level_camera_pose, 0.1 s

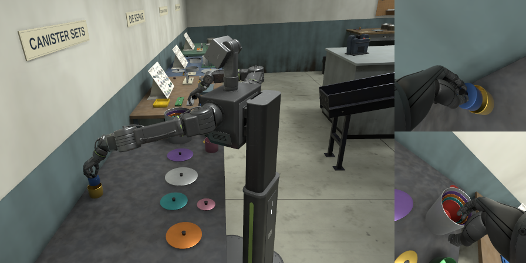R -47 634 1841, 0 100 0, -94 0 33, 44, tips 13 11 104, 20 68 106, 5 68 105, -8 34 56, -18 32 50. L -569 790 1264, 0 100 0, 98 0 19, 7, tips 13 -28 104, 20 -48 105, 4 -48 105, -9 -36 47, -18 -35 43. Base. Camera 908, -2 41 91, 100 5 0
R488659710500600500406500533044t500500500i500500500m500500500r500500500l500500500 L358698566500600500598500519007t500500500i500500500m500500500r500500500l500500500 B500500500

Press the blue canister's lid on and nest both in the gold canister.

Rt500499500r501500500 L357697566500600500598500519000t502483494i498510496m500507497
